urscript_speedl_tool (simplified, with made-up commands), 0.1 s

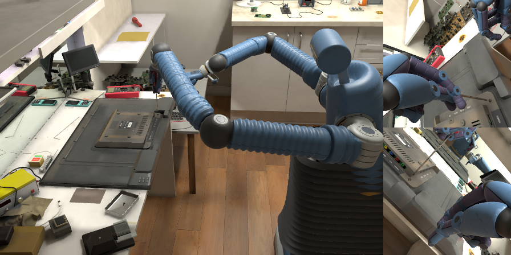R -61 863 1712, -35 94 -1, -94 -35 -4, 1, tips 16 30 144, 15 57 142, 6 35 82, -9 31 70. L -181 767 1589, -18 98 -5, 19 -2 -98, 0, tips 17 -53 143, 24 -37 140, 6 -46 143, -9 -36 58. Camera 952, -1 52 85, 100 3 0

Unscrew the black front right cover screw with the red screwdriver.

right: speedl(in_tool([0.005, -0.004, 0.000, 0.00, 0.00, 0.00]), a=5)
right: rq_move(252)
right: set_thumb([0.000, 0.000, 0.000])
right: set_index([0.000, 0.000, 0.000])
right: set_middle([0.000, 0.000, 0.000])
right: set_ring([0.000, 0.000, 0.000])
left: speedl(in_tool([-0.028, -0.007, 0.009, 0.27, 0.03, 1.63]), a=5)
left: rq_move(255)
left: set_thumb([0.000, 0.000, 0.000])
left: set_index([0.000, 0.000, 0.000])
left: set_middle([0.000, 0.000, 0.000])
left: set_ring([0.000, 0.000, 0.000])
